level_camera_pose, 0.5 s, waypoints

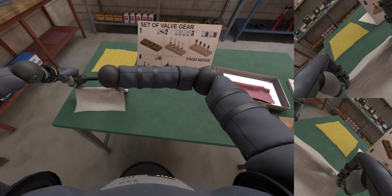R -138 455 382, 0 100 6, -7 -6 100, 0, tips 15 34 124, 20 49 125, 4 50 125, -12 47 122, -28 49 110. L -339 455 399, 2 100 7, -24 7 -97, 0, tips 16 -34 124, 22 -48 125, 5 -46 125, -12 -47 121, -28 -49 109. Base. Head 0 55. Camera 540, 0 82 57, 100 0 0
R466614346500600506493494600000t500500500i500500500m500500500r500500500l500500500 L415614350502600507476507403000t500500500i500500500m500500500r500500500l500500500 B500500500 E500500

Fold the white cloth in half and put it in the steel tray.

R466606345500599510493490599000t501515495i500490496m500496498 L416606349503599510476510403000t501485495i498510496m500503497 E501500
